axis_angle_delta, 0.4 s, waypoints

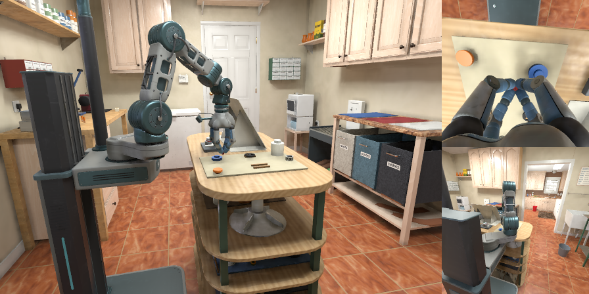R 445 34 71, 0 0 -100, 67 74 0, 7, tips 0 -12 158, 12 0 158, 0 14 158, -14 0 157. Base. Camera 216 -1033 356, 20 95 -25, 98 -21 -2

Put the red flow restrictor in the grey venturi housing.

position: 0.0 0.0 0.7; rotation: -0.47 0.88 0.09 0.2; gripper: 0.0; thumb: 0.0 0.7 -0.3; index: -1.2 0.0 -0.7; middle: 0.0 -1.3 -0.7; ring: 1.1 0.0 -0.6
